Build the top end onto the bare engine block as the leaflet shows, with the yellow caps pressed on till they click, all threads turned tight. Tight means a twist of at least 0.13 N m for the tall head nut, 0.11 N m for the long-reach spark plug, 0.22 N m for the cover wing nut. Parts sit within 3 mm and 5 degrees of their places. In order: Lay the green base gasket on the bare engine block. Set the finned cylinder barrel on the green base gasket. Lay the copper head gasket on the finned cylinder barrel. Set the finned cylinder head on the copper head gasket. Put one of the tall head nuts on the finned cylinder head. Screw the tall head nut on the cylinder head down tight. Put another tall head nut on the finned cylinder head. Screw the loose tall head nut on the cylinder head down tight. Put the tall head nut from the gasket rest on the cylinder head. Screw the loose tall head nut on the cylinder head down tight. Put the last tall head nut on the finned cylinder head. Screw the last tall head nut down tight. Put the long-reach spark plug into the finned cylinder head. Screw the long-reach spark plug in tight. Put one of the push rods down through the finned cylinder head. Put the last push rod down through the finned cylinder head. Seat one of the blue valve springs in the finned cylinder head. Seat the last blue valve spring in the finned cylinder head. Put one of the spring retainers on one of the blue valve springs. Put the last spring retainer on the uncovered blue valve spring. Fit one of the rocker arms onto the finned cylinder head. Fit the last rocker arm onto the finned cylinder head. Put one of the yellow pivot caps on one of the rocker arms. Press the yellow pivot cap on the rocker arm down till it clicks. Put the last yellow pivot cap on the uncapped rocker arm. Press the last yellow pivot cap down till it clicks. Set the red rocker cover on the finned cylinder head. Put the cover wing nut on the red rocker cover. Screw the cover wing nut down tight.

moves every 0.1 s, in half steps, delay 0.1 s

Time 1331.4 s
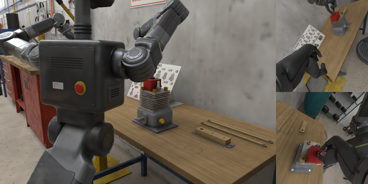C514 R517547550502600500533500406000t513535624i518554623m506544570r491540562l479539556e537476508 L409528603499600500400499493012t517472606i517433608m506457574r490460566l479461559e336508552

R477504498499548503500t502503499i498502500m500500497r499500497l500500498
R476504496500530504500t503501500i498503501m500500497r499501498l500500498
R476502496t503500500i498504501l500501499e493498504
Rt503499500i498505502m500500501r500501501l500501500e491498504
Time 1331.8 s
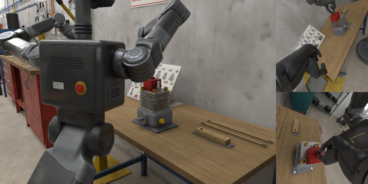C514 R517547550502600500511500401000t512534623i518554623m506544567r490540559l479540554e538477509 L410528603499600500400499493012t517472606i517433608m506457574r490460566l479461559e336508552

Ri497506502m500500502r500500502l500500502
Ri497506502m500500503r500500503
Rt503499501m500500503l501499502
R475502499499508503500i497507502m500500503r500500502l501500502
R473504504499528503500t502499501r500500502e514526511
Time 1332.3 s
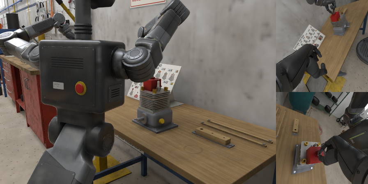C514 R517547551502600500511500401001t513533623i519555623m506544569r490541562l478540556e537477509 L410528603499600500400499493012t517472606i517433608m506457574r490460566l479461559e336508552

R472504507500546504500l500500501e520530510
R472504507500538504500m500500501
Rr500500501
Rm500500501l500500501
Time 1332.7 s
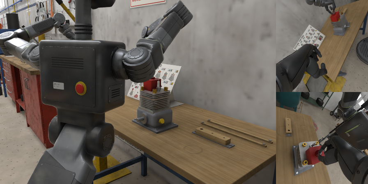C514 R518547551502600499490499400003t512532624i519557624m506544571r490541563l479540557e540480509 L410528602499600500400499493012t517472606i517433608m506457574r490460566l479461559e336509552

R470504503502504504500
hold
hold
R482504495500462504500t503502500i497503502
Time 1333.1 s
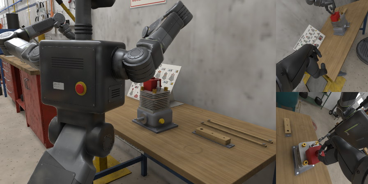C514 R518547551502600499489499401004t513532624i519557624m506544572r490541564l478540558e540480509 L410528602499600500400499493012t517472606i517433608m506457574r490460566l479461559e336509552

R489504487500426504500
R492504488499438503500t502500500i498505502m500500501r500500501
R494504492501474502500t500496500i497510502l501500501
Rt500493500i498513502m500500502r500500502
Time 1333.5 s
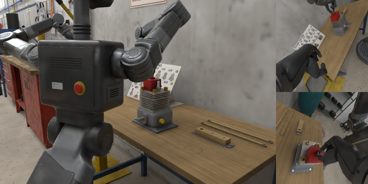C514 R517547551501600500526499403001t515533624i518555624m506544573r490541565l478540558e540479509 L408528603500600500400500493012t517472606i517433608m506457574r490460566l479461559e336509552

Ri498514502
Ri497515502
Ri496518503
Ri496519503
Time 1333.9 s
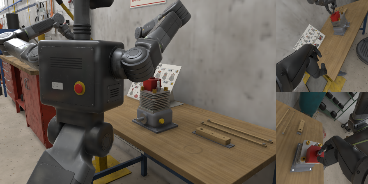C514 R517547551501600501526500404009t515526624i518556623m506544574r490541566l479540559e540479509 L409528603500600500400499493012t517472606i517433608m506457574r490460566l479461559e336508552

Ri495521503
Ri494523503
Ri494525503
Ri494526504
Ri494528503
Ri494530503
R494494487i494531503
